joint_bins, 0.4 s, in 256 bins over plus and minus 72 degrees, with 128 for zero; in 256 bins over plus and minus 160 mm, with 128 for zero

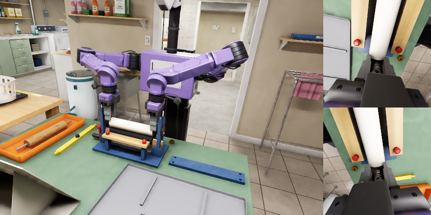R joints 101 40 82 103 -49 -106 1, 492 -133 159, 0 0 -100, 100 6 0, 31. L joints 125 27 55 103 -39 -80 -4, 479 92 158, 0 -1 -100, -100 -6 0, 31. Torso joints 723. Base. Camera 1193 381 586, -86 -32 -40, -37 93 6

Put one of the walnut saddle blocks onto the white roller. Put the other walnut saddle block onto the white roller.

128 128 128 128 128 128 128 119 128 128 128 128 128 128 128 119 128 128 128 128
